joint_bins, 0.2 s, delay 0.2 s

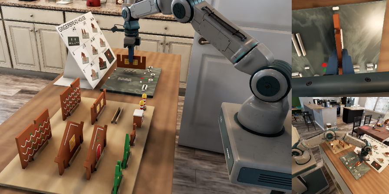R joints 29 57 -18 54 14 72 -42, 596 -407 86, -3 -1 -100, -3 -100 1, 6. Torso joints 524. Base. Camera 363 773 513, 11 -88 -47, -99 -15 6

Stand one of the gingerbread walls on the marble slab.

128 130 128 129 128 126 128 0 128 128 128 128
